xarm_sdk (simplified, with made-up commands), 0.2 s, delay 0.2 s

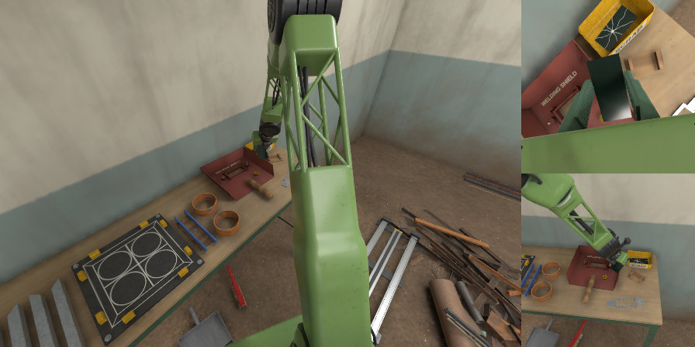R 894 -145 922, 53 -1 -84, -7 -100 -4, 50. Base. Camera 20 166 1523, 73 -26 -64, -34 -94 0
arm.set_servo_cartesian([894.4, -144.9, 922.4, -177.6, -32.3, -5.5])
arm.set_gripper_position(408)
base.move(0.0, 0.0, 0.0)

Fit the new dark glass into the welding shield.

arm.set_servo_cartesian([885.8, -92.3, 913.6, -176.2, -27.4, -32.0])
arm.set_gripper_position(364)
base.move(0.1, -0.1, 0.0)
